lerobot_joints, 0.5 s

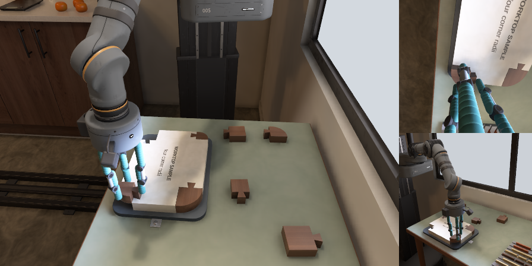R joints 12 14 74 62 -13 51 96, 637 -243 70, 0 0 -100, -70 72 0, 45. Torso joints 867. Base. Camera 1110 -109 567, -80 5 -60, 7 100 -1
{"j1.pos": 12.4, "j2.pos": 14.0, "j3.pos": 74.3, "j4.pos": 61.7, "j5.pos": -13.5, "j6.pos": 51.4, "j7.pos": 95.8, "grip.pos": 35, "t1.pos": 867.1, "forward.pos": 0.0, "left.pos": 0.0, "turn_left.pos": 0.0}

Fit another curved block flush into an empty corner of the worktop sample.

{"j1.pos": 12.5, "j2.pos": 13.8, "j3.pos": 76.3, "j4.pos": 60.3, "j5.pos": -13.3, "j6.pos": 50.6, "j7.pos": 96.0, "grip.pos": 28, "t1.pos": 867.1, "forward.pos": 0.0, "left.pos": 0.0, "turn_left.pos": 0.0}
